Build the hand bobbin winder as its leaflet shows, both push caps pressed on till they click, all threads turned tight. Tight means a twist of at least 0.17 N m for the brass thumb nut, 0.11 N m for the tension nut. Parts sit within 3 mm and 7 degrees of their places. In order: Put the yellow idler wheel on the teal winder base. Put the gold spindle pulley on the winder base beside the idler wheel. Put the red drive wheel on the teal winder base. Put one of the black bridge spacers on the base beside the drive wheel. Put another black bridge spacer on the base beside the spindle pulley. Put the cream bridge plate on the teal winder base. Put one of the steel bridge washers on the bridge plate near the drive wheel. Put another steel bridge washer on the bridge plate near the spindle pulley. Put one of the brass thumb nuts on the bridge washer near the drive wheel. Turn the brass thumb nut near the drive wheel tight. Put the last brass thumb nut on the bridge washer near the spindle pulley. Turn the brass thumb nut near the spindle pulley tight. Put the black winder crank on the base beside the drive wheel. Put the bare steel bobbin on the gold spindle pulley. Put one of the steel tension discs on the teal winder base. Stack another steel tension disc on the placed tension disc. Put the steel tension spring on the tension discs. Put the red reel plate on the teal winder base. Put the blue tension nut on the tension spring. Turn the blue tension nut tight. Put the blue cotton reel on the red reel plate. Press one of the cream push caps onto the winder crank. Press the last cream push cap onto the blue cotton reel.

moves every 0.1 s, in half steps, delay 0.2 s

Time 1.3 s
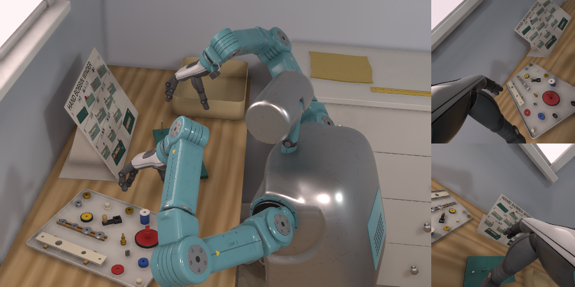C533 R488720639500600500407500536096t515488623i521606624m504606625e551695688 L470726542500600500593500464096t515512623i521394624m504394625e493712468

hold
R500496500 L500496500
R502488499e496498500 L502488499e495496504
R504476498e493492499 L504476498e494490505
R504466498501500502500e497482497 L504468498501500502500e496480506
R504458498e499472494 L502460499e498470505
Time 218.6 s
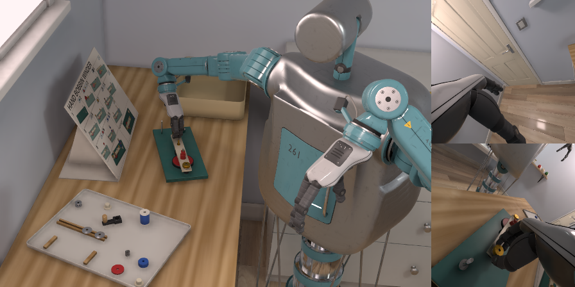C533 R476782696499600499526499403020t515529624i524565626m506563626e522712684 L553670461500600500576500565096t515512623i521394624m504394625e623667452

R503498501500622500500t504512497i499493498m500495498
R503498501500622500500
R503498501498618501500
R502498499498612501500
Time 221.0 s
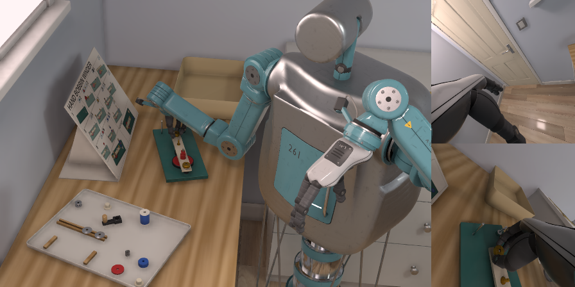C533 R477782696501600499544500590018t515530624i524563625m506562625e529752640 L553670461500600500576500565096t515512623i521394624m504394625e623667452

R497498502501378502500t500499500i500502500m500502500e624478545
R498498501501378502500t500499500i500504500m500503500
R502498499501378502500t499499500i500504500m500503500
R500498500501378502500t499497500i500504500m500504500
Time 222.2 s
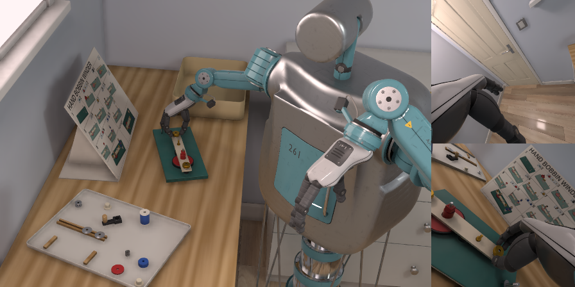C533 R477782696501600500403501474021t515528624i524565626m507564625e565720677 L553670461500600500576500565096t515512623i521394624m504394625e623667452

R499500498500554500500t501511497i499494498m500497498e538520474
R501500497500586500500t501513496m500496498e558532456
R499498498501590502500t501510497i499495498m499497499
R497498499500592500500t503510497i499494498
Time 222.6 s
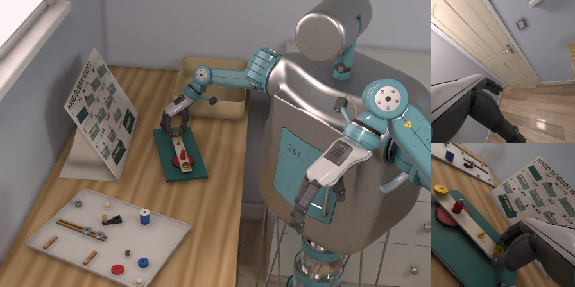C533 R477782696501600500402501482018t514530624i524564625m507562624e564723675 L553670461500600500576500565096t515512623i521394624m504394625e623667452

R496498497501596502500
R496498497501606502500t503511497e485586417
R497498499501616502500i499495499
R496496500502620499500
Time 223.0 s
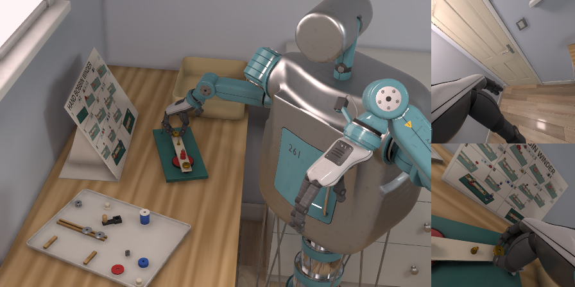C533 R477783696500600500413501550018t513530624i524563625m506562624e567734663 L553670461500600500576500565096t515512623i521394624m504394625e623667452

R496496500502620499500
R496496500502622499500
R494496501502622499500t503509498i499497499
R494496501502622499500t501503500i500499500m500499500
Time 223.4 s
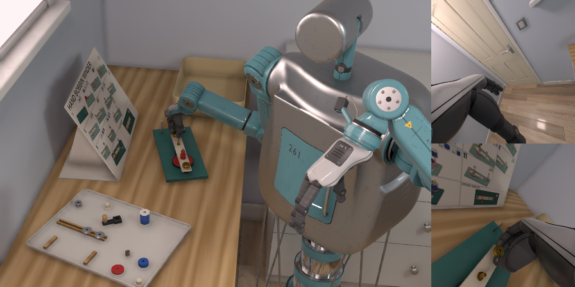C533 R477782696500600499482501598018t513530624i524563625m506562624e549750646 L553670461500600500576500565096t515512623i521394624m504394625e623667452

R494496501502606499500t501500500i500501500m500501500
R496496500502528499500t501499500i500502500
R498498501502446499500t501498500i500502500m500501500
R501498502502402499500t500497500i500503500m500501499
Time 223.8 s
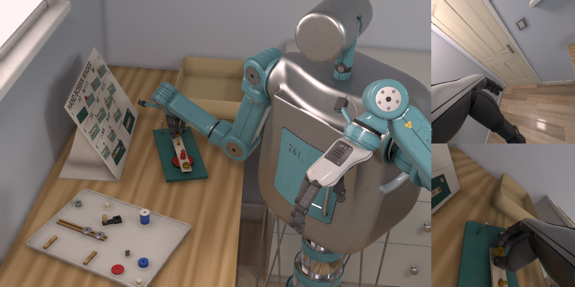C533 R476782696499600499545501589020t512529624i524563625m506564625e529752639 L553670461500600500576500565096t515512623i521394624m504394625e623667452

R501500502502392499500t500497500i500504500m500503500
R500500500500390500500t500497500m500503500
R502500499500392500500m500502500e606456562
R503500501500392500500t501500500i500501500m500502500
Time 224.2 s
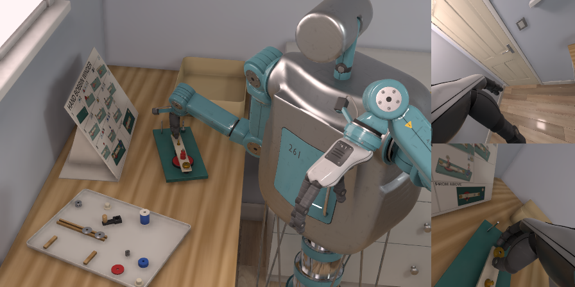C533 R476782696501600500470500595027t513525624i524568625m506566625e550750645 L553670461500600500576500565096t515512623i521394624m504394625e623667452

R503500501498392501500i500501500
R501498502498394501500t502500500m501502500
R499500503498398501500t502503500i500497500m501498500
R499500503498408501500t501505500i500495500m501496500e506420577
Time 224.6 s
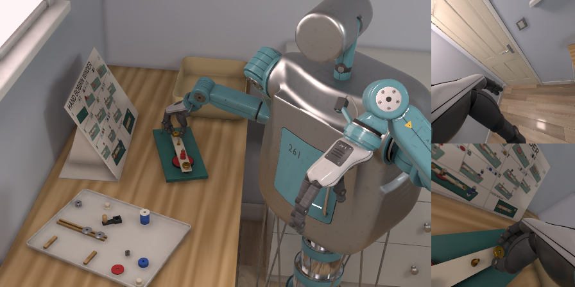C533 R477782696501600501412501547029t514525624i524569625m506568625e567735662 L553670461500600500576500565096t515512623i521394624m504394625e623667452

R499500503499416503500m500496501
R501500502498420501500t500504500i500495500m500496500e472460543
R499498503498432501500t500499500i500496500m500496500
R497498502498484501500t500502499i499498499m500499499
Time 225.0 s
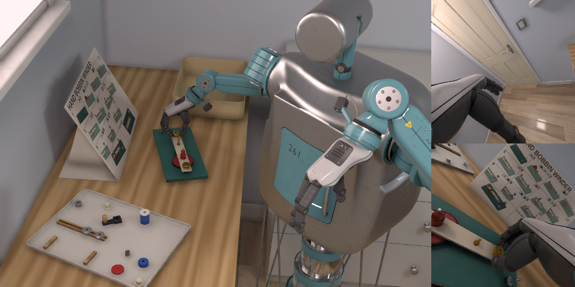C533 R477782696501600501401501486021t515528624i524564625m506564625e565722676 L553670461500600500576500565096t515512623i521394624m504394625e623667452

R500500500500542500500t500507498i499497499m500498499
R502500499500572500500t501514496i499496498m500497498
R500500500500580500500e526542456
R497500499500588500500i499493498m500495498
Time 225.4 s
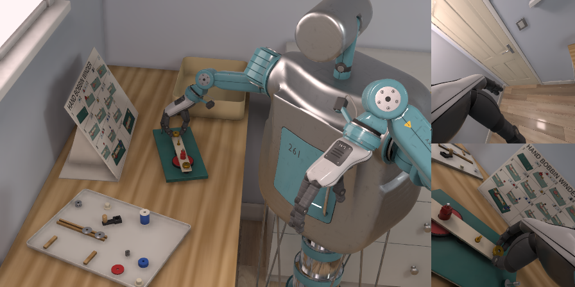C533 R477782696501600500400501493019t514529624i524564625m506563624e565721676 L553670461500600500576500565096t515512623i521394624m504394625e623667452

R497498499501596502500
R497498499501604502500
R497498499500608500500t503512497i499495499m499497499
R496498500500608500500
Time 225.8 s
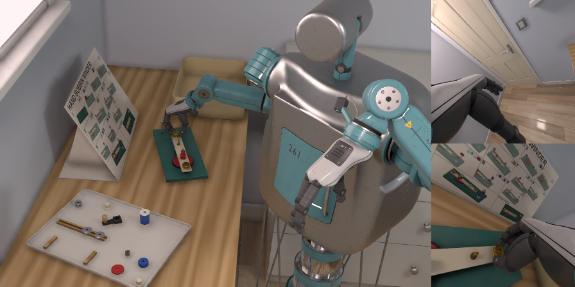C533 R477782696500600500417500555018t514530624i524563625m507562624e568733664 L553670461500600500576500565096t515512623i521394624m504394625e623667452

R496498500502608499500
R496498500502608499500
R496498500502608499500t503510498i499496499
R496496500499608498500t501503500i500499500m500499500
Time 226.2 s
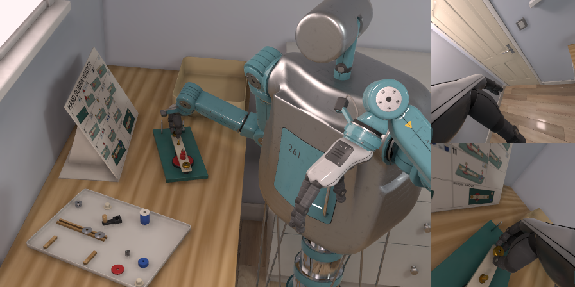C533 R477782696500600500480500598018t513529624i524562625m506561624e553748648 L553670461500600500576500565096t515512623i521394624m504394625e623667452

R496496500499594498500t501500500i500501500m500501500
R496498500501516497500t501499500i500502500m500501500
R498500501502432499500t501498500i500502500m500501500
R502500499500388500500t501497500i500503500m500501499
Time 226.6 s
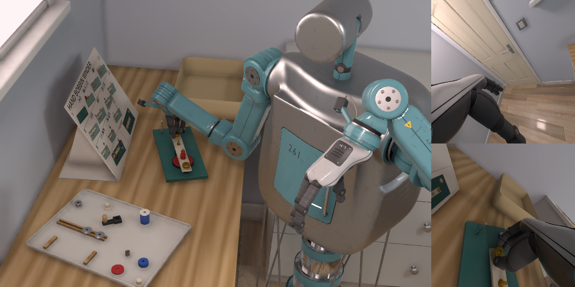C533 R476782696499600500545500589020t513528624i524563625m506564625e529752640 L553670461500600500576500565096t515512623i521394624m504394625e623667452

R502500499500378500500t500497499i500503500m500503499
R500502500500376500500i500503500
R500502500500376500500t500499500i500503500m500503501
R502500499498376501500t501500501
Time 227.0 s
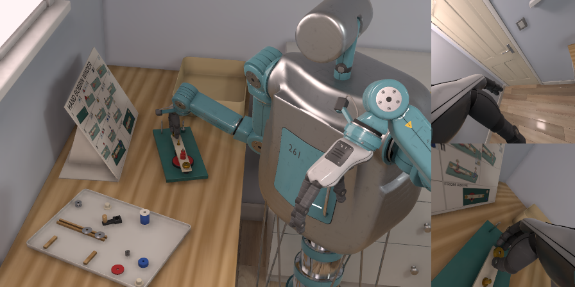C533 R477782696500600501469500595026t514525624i524566625m506565624e548750645 L553670461500600500576500565096t515512623i521394624m504394625e623667452

R503500501498378501500i500502500m501502501
R501500502498388501500
R501500502498398501500t501500500
R499498503498406501500m500501500e480432566
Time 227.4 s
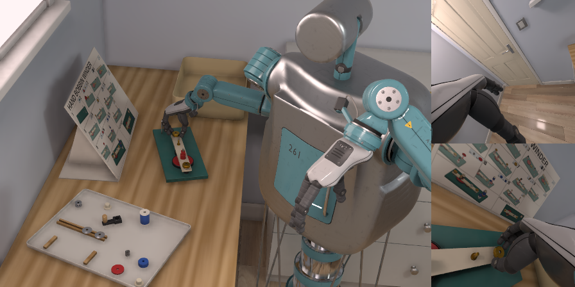C533 R477783696501600501404501528029t514525624i524569625m506568625e568730668 L553670461500600500576500565096t515512623i521394624m504394625e623667452

R499498503498416501500
R498498501497446502500
R498498501
hold
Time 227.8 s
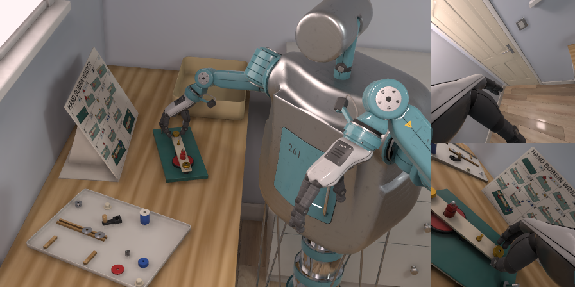C533 R477782696500600500404500472030t515524624i524569625m506569625e563720678 L553670461500600500576500565096t515512623i521394624m504394625e623667452

hold
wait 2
R502502499
R503504498t500503500i500497500m500498500
Rt500505500i500495500m500496500
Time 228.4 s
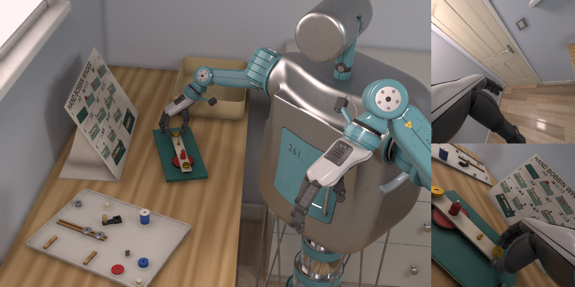C533 R477782696500600500404500471030t515524624i524569625m506569625e563720678 L553670461500600500576500565096t515512623i521394624m504394625e623667452

R502500499m500496500
Rt500504500i500495500m500496500
Rt500504500i500495500m500496500
Rt500499500i500497500m500496500
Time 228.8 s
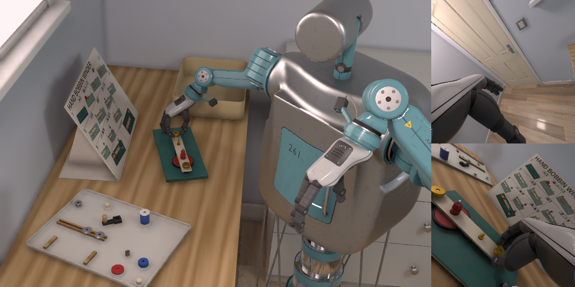C533 R477783696500600500404500471022t515528624i524565625m506566625e563720678 L553670461500600500576500565096t515512623i521394624m504394625e623667452

Rt501505499i499497499m500498499
Rt502516495i498492497m500494497
Rt503527490i498488496m499489495
Rt503529488i498486495m499488494
R500500500500502500500i498485495m499487495
R500500500500518500500
R500498500500534500500t503527489
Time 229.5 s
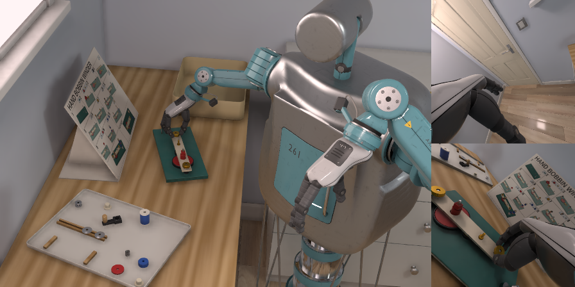C533 R477783696500600500404500471017t515531624i524563625m506563625e563720678 L553670461500600500576500565096t515512623i521394624m504394625e623667452

R500498500500544500500t503521493i497488496m500491496
R498500501500544500500t504519494i497489497
R498500501500544500500m500491496
R498498501500544500500
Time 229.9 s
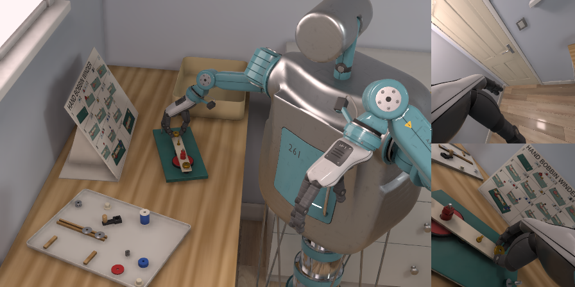C533 R477783696500600500400500491016t514532624i525562625m506563625e567721676 L553670461500600500576500565096t515512623i521394624m504394625e623667452

R500498500502544499500i498490496m500492497
R501498502502544499500e501544461
R499498503500556500500
R499498503500568500500t506523492i498489496m499490496
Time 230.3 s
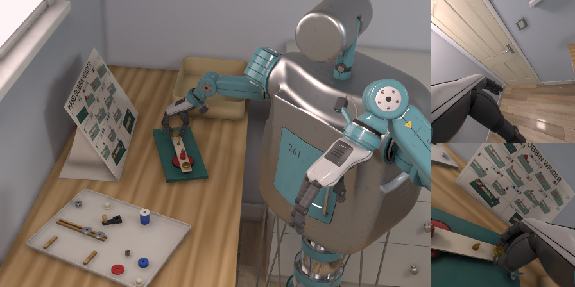C533 R477783696500600500403500523017t513531624i524562626m506563625e569725671 L553670461500600500576500565096t515512623i521394624m504394625e623667452

R499498503500572500500t506526490i497488496m499489495
R499498503502568499500t508529488i497486495m499487494
R499498503502560499500
R499498503502552499500
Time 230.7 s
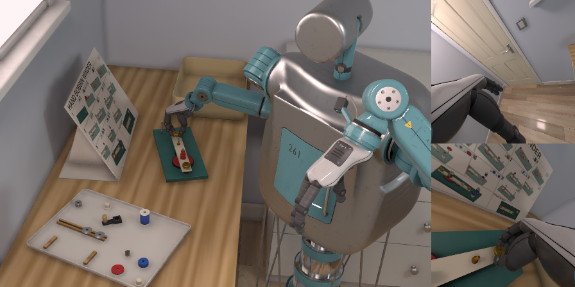C533 R477783695500600499426501567016t511531624i524561625m506563625e564740657 L553670461500600500576500565096t515512623i521394624m504394625e623667452

R500498504502532499500t510529488
hold
hold
R503498505502508499500t512529488i497489496
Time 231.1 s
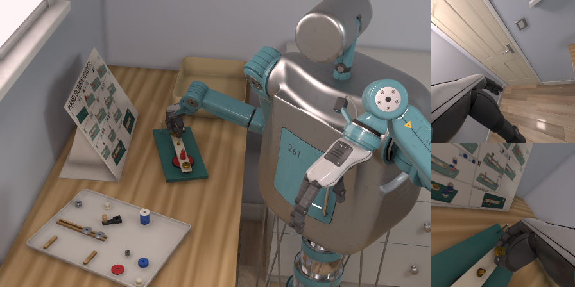C533 R477783695500600500448500586015t511531624i524560625m506563625e559745652 L553670461500600500576500565096t515512623i521394624m504394625e623667452

R503498505500516500500
R503498505500518500500
R502498503502516499500
R502498503502510499500
